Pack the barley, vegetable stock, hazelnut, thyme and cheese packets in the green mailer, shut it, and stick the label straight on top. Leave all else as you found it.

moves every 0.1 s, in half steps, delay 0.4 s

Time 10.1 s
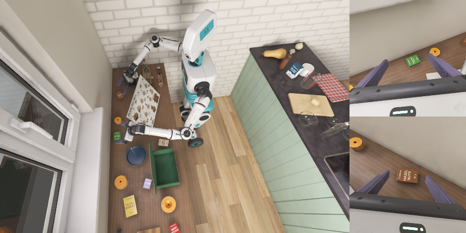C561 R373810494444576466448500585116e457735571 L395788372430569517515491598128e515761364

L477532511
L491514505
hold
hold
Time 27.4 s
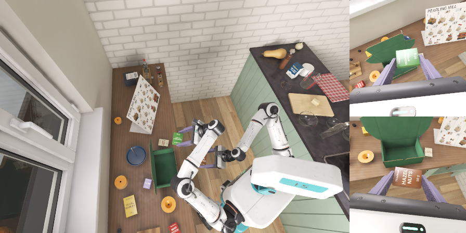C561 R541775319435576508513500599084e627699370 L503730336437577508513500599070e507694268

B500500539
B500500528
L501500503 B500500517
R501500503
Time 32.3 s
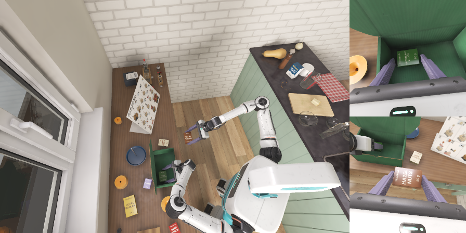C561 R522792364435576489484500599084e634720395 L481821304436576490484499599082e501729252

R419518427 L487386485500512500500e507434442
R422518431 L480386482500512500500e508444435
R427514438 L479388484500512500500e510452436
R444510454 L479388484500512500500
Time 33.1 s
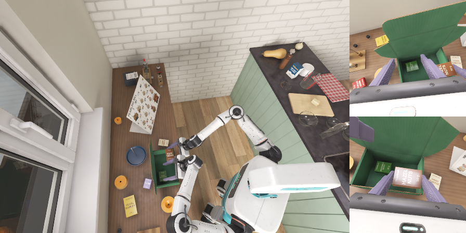C561 R487800335436576489483500599084e591722378 L483772301436577498496500600082e504703233

R500500500 L446414455500532500500
L435434446499540502500e506526397
L427454438499548502500e506544392
L423476433500552500500e506560397
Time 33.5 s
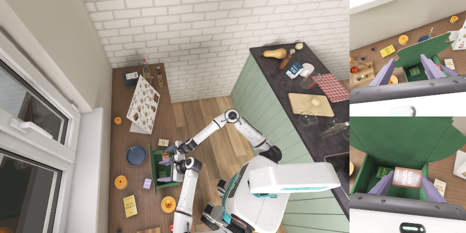C561 R482801331435576489484500599084e586724374 L477747297436576506509500600082e506697219

L420492430500552500500
L420512430501552503500
L426530432501550503503
L432552438499546502500
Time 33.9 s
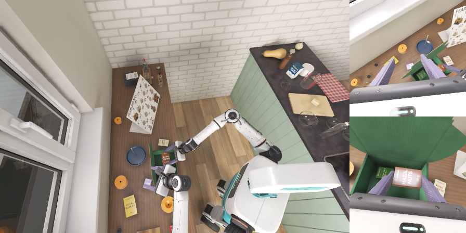C561 R482801330435575489484500599084e586724374 L463732285441577525538500592082e507703197

L442572444498542504507
L454588457500532504500
L467600467501524503511
L476610476499518502500
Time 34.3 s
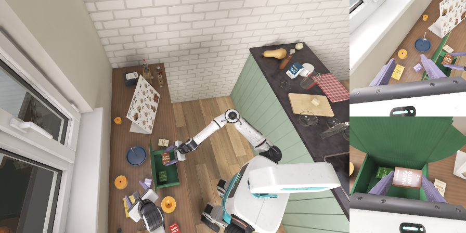C561 R482801330435575489484500599084e586724374 L446734269455576547571498571082e509717180

L481614480499512502503e507524485
L483614483500510500500
L485612484500510500504
L483616483498512499500
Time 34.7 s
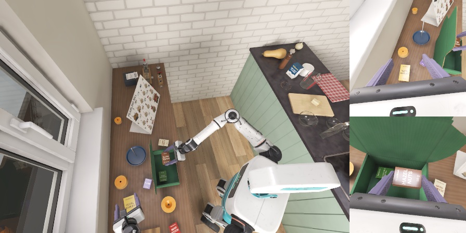C561 R482801330435575489484500599084e586724374 L435753259468575557587499550093e510728174

L483614483500512500503
L485608484499510502500
L486600483499510502500
L489578486500508500500
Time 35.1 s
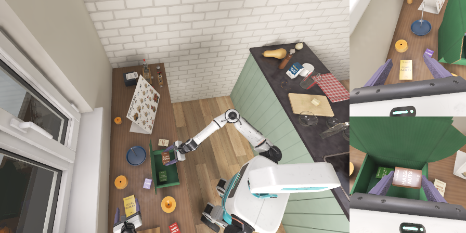C561 R482801331435575489484500599084e586724374 L431779255473576560591500542100e510734172

L493552492500506500500
L497524497
L498506499
hold
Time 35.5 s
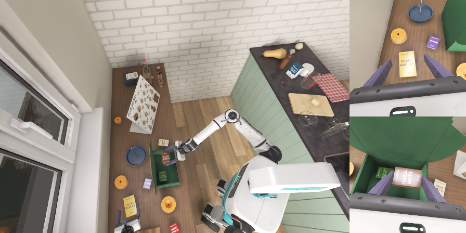C561 R482801331435575489484500599084e586724374 L428803252478576562594500534103e508740175

hold
R492524498 L498522510
R483548499 L493546519
R477566498 L489558524
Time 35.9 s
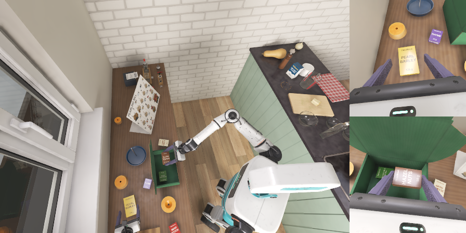C561 R482801330435575489484500599084e586724374 L426810251480576562595500531103e506742177

R476572495e474542479 L492556523499498502467
R480568495 L494550517
R484556497500500500511 L496540514
R487548499 L497524507
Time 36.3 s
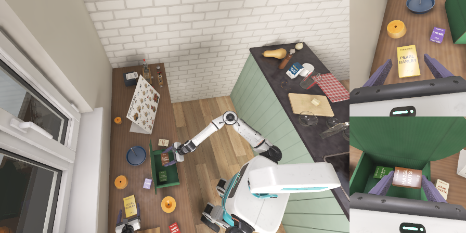C561 R480806330435576489484500599084e584727373 L426815253480576562595500531103e505744180

R491540500
R496524500
R498510499
hold
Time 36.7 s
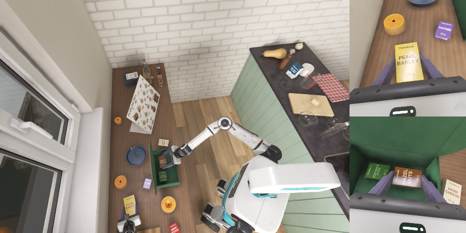C561 R475822329436576489483500599084e579737369 L424826257479575562595500532074e502748185

hold
hold
hold
R507474503 L503482497
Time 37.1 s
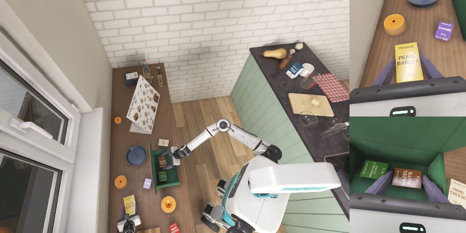C561 R475826329436576489483500599095e578741367 L424826257479575562595500532074e502749186

R516446503 L505452494e507470481
R527416504e526438525 L512412492503498499500e518456466
R536400512e537424530 L526390492505496498500
R539408540500504500500 L540388505510492498500
R540432571500510500500 L552392522514488498500
R541462607500514500500 L561398530515486496500
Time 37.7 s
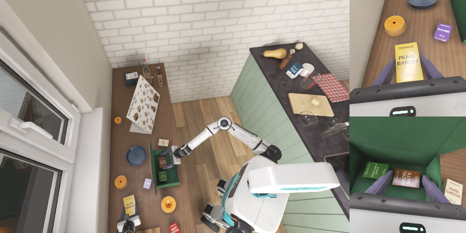C561 R476821330435576489484500599095e580737370 L424822257479576562595500532074e503746184

R544486633499518497500e570486548 L567400531516484494500
R552500641499520497500e574492545 L569402532518482495500
R556500636501520498491e579500543 L567402531518484495500
R562502623501518498500e575504537 L568402529518484495500
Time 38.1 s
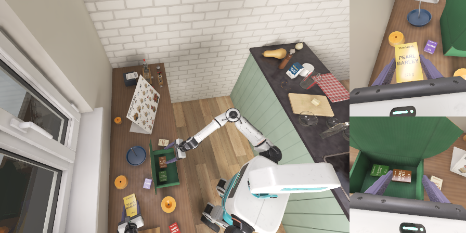C561 R483803336435575491486500599095e590724378 L431801257476573564593498537074e510738172

R560504607501518498479e571500528 L567404531518484495500
R549504580501514498500 L565404535518484495500
R533504553501508498500 L564404538516482494500
R516502527 L561406548515482496500
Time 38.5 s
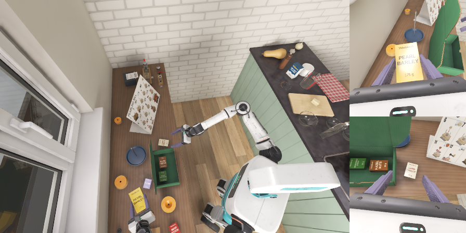C561 R496800368435576501502500600095e608723388 L447776264468565569586489549074e519738162

R506500507500502500500 L562412562516480494500
R500500500 L565430574517474492500
L568452582513468491500e443438566
L566486590510464489500e434420595
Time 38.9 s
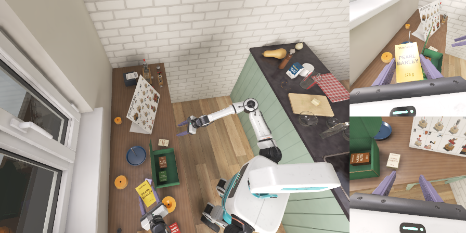C561 R507800387436576507512500599074e620723393 L462754271460557572578480559074e523738159

L563518593508462488500e435412631
L556546592503462488500
L552562588501462487500
L546574585500462487500
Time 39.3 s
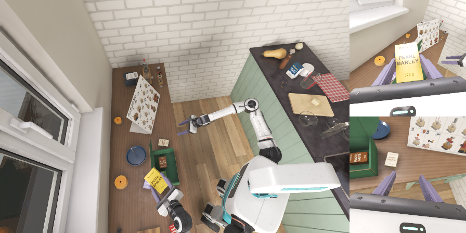C561 R508800388436576508512500599074e621723393 L477739287449552568564470571074e513729170

L545578583498464486500e497476688
L544582580498466486500e517494678
L539584578497466488500
L523592570491466487500
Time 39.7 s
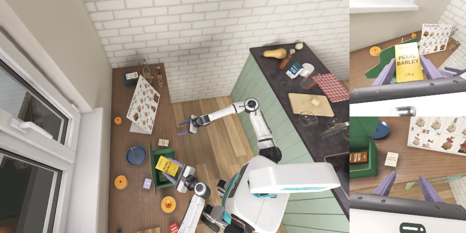C561 R508800388436576508513500599074e621723393 L489747307435555552538464585074e500711204

L501600560484468488500
L471602539477476487500
L445598519473484487500
L424584502471492491500
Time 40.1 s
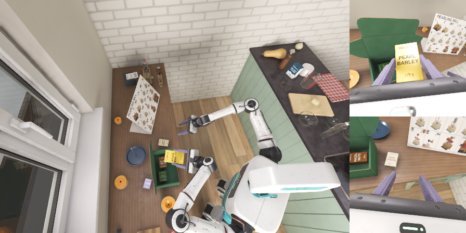C561 R508800388436576508513500599074e621723393 L498763323430562534512464592074e503710244

L418570491472498494500
L431550488478502494500
L450530490486502496500
L474514495
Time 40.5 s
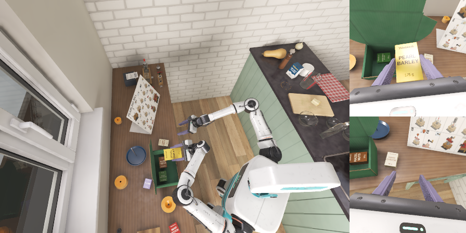C561 R508800388436576508513500599074e621723393 L493788334432573503485482597074e509723265

L492502498498502499500
hold
hold
L498526499
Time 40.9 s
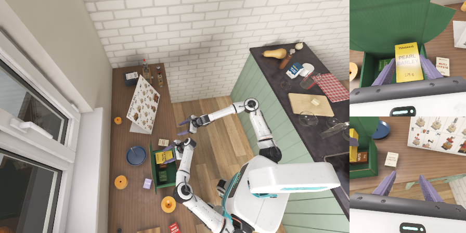C561 R508800388436576508512500599074e621723393 L479800332435575490483499599074e510730267

L496554498
L495566497
L494566499500500500511
L496558500
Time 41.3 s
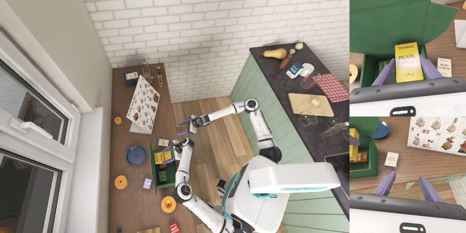C561 R508800388436576508512500599074e621723393 L478801332435575490484500599074e510731267

L498546499
L500524500
hold
L500500500
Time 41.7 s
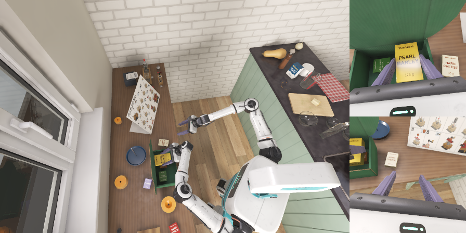C561 R508800388436576508513500599074e621723393 L476814331435575489484500599074e510739268

hold
hold
hold
L508476502
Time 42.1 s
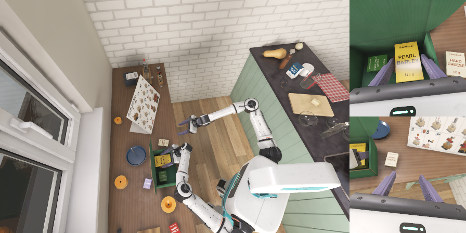C561 R508800388436576508512500599074e621723393 L476821331435575489484500599085e511742269

Re500500500 L521450503e500464500
L533424500e499450497
R496500498 L536408493500502496500e492440483
R484506488 L524410463499510484500
R466514473 L510420432497516472500
R443522456 L497432412498520466500
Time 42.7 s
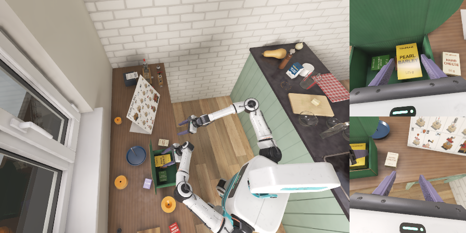C561 R508800388436576508512500599074e621723393 L479813332435575490484500599085e510739269

R429528445e416510468 L492438404497522463500
R426530441 L491440401497522463500
R429528445500502500500 L491440401498520462500
R442522458 L493440402496522461500
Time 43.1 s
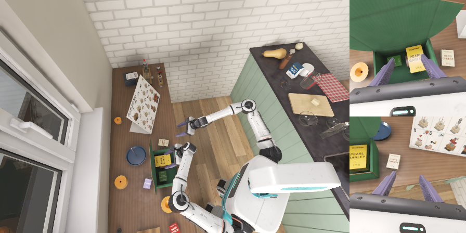C561 R502803384436577508512500599074e616724392 L484794322446584495494502600085e504725257

R462514472 L491440401497522463500
R482506487 L492442399497524463500
L489448396497526463500
L481470390497534463500
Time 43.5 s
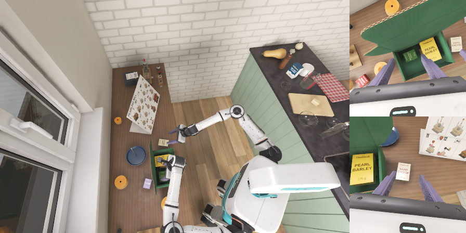C561 R488808373437577508513500599074e598728384 L482782303467594500509503600085e496720228

L474498384499542464500
L462534392503548470500
L453560406506552477500
L448580427509554485500e503536475
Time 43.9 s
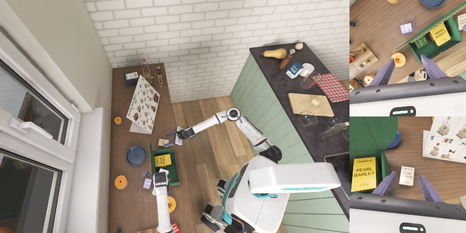C561 R482810369436577508513500599074e593730381 L479768277498600502532499595085e497720207

L445590452514554493500e503530484
L446586479523554502500
L449576505532550508500
L454562532539544516500
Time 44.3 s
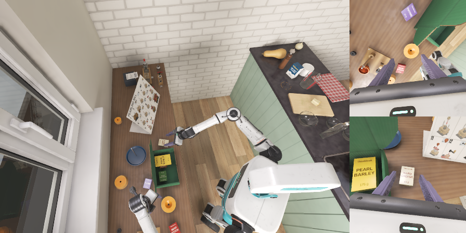C561 R483810369436577508513500599074e593730381 L470777255520598502563485576085e499728195

L459548551544538520497
L463536565547532522500
L469530572549530523500
L479528574551530524500
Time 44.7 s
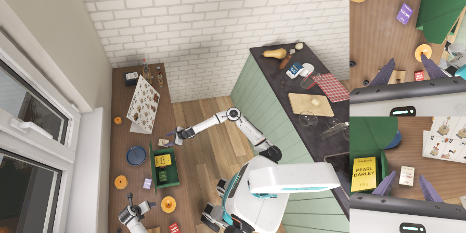C561 R483810369436577508513500599074e593730381 L458795252522597514587474542085e499735192

L487526576551528524500
L494524574550528521500
L498522570546526519500
L501516555534520516500
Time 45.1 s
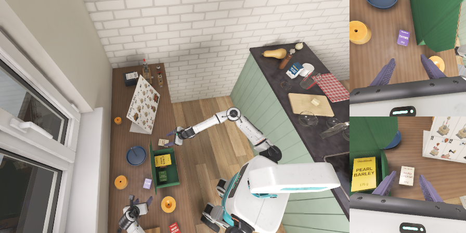C561 R483810369436577508513500599074e593730381 L451804266514589543597480510082e499742190

L500510538524514511500
L501504518513508506500
L502502505
L500500500
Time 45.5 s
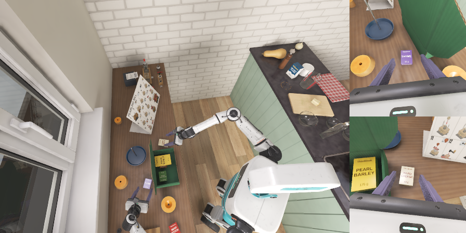C561 R483810369436577508513500599074e593730381 L450809282514571569599495485082e500751190

hold
R498504499 L501504503
R489522499 L501522512
R481542502 L503544521
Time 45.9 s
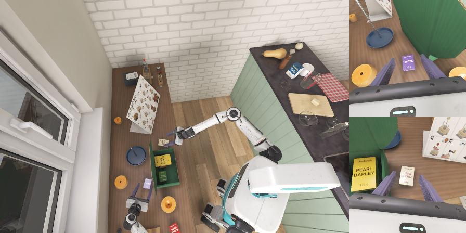C561 R483810369436577508513500599074e593730381 L450810285515566574598500480082e500755192

R476556504 L503556526
R474558503500500500479e469538477 L504556524500498500465
R479550503 L504550520
R486540502 L502542514
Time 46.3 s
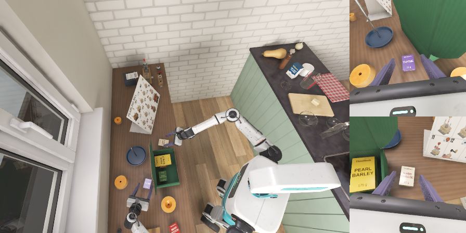C561 R481814369436577508513500599074e592732380 L450813287515566574598500480082e500756193

R493524501 L502524510
hold
hold
hold
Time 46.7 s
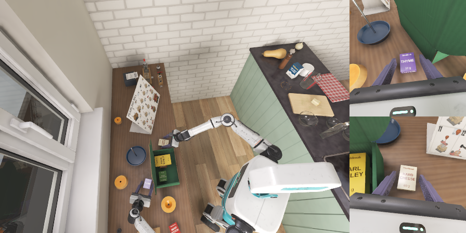C561 R476825370437577508513500599074e586740376 L451825292515566574598500481063e500761198

R500498500500500500497
hold
hold
hold
R502478501 L500480496
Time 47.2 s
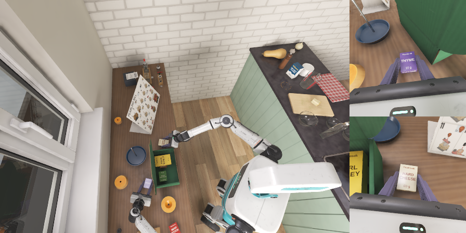C561 R476827370437577508513500599056e585742375 L451827292515565574598500481049e500762200

R505452498 L500452491
R510422493 L497416488
R513402486502498501500e520438514 L499396488
R513396473502496501500e521432507 L500386491e497450479
R511398461500494500500e519436502 L501382494
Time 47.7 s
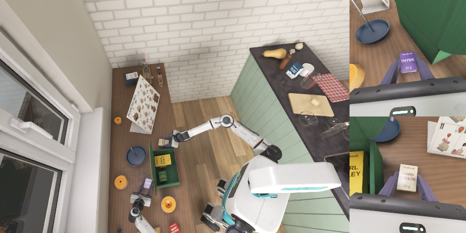C561 R476826370436577508513500599056e585741376 L451825292515566574598500481049e500762199

R511404443498492499500 L499380497
R511418428498490499500 L500382500
R511442410500488500500 L502382501
R513466396500486500500 L500384500
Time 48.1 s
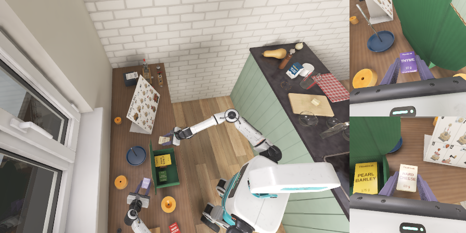C561 R478808367436576509512499599056e590728378 L451807290514566574598500481049e499752193

R513486387500486500500 L500384500
R514502385500486500500e474482466 L500384500e492452523
R515518388500486500500e468490463 L500386500e495448526
R515532392498486499500e466504464 L500394500
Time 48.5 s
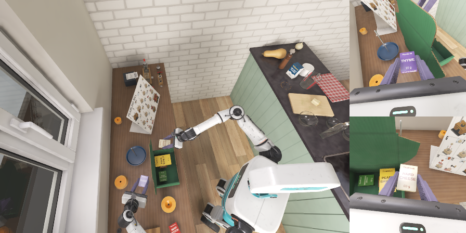C561 R481788351436576503504500600056e591717376 L451777290514566574598500481049e498743192

R514548403498486499500 L501420503
R512556417500488500500 L499448502
R508550440500492500500 L499474502
R504536462500494500500 L500492500
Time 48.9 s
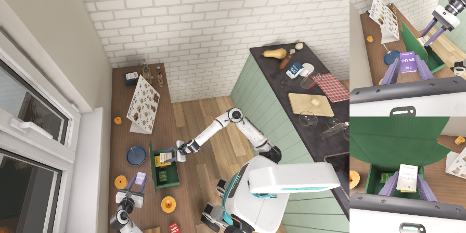C561 R483787328435576497495499600056e586714369 L451754289514566574598500481049e497733197

R503518484
hold
hold
L500500500
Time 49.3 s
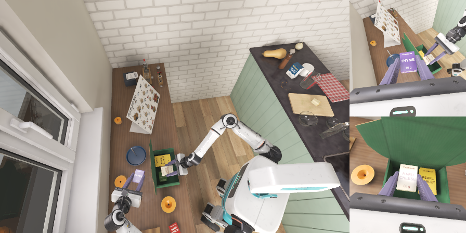C561 R486798307436577491485499599056e578719362 L451738290515566574598500481049e497727202

R497504501
R492518498
R486536498
R479550497499500502500e483532485
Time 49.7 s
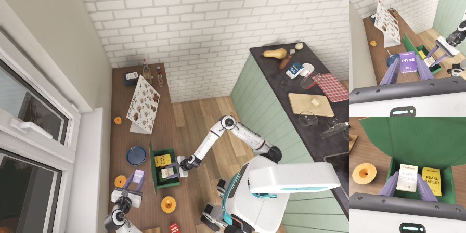C561 R486801305437577490484500599056e577720362 L451738290514566574598500481049e497727202

R476556495
R479554497
R484548497500500500511
R487542499
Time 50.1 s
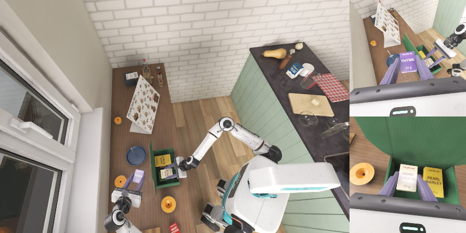C561 R484805305437577490484499599056e575723361 L451738289514566574598500481049e497727202

R490532498
R496518500
R500506500
hold
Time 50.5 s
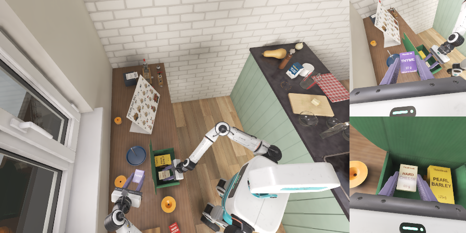C561 R479818304437577490484500599056e572732357 L451738290514566574598500481049e497727202

hold
hold
hold
R508476502
R520450505e514456517
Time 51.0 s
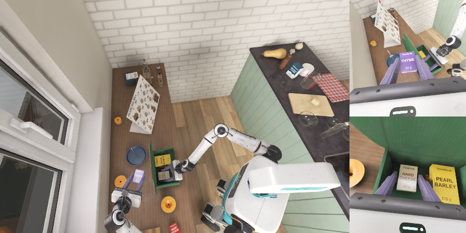C561 R479822304436577490484500599067e571736356 L451738289514566574598500481049e497727202

R532424506498502499500e522438524
R541410510495504496500e533432533
R545414523482514487500e543444544
R546426534467524480500e551460552
R543444540461528475500
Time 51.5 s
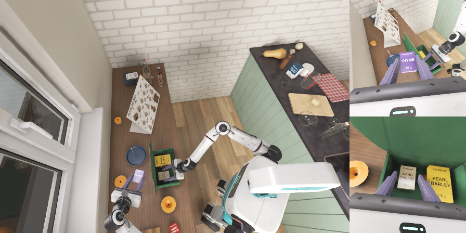C561 R482814304436576490484500599067e572731358 L451738290515566574598500481049e497727202

R541456541457530474497
R539458540455532473500
R538460542456532471500
R536458541456532471500
